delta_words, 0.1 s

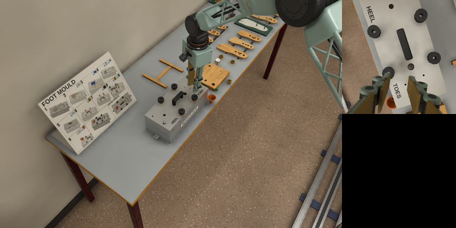R 114 995 964, 0 100 0, -46 0 89, 39. Base. Camera 1187, 0 79 62, 100 -1 0

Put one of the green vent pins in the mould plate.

R right 1 away 1 tipaway 0 B500460501
